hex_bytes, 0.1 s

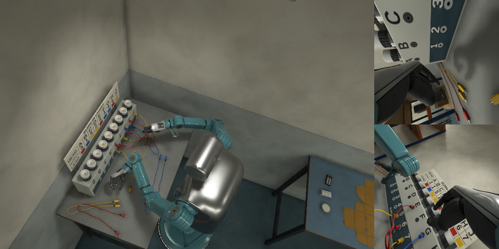R -68 1480 888, -71 71 5, -66 -63 -40, 13, tips 15 27 124, 16 66 126, 6 44 74. L -217 1626 552, 4 64 -77, 100 0 5, 12, tips 15 -28 124, 15 -66 125, 6 -44 74. Base. Camera 1726, 11 83 54, 99 -14 0

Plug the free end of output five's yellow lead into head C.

800800800800800800DDD800800800800800800800800800800800800800800800E0080080080080080080080080080072E7E2769
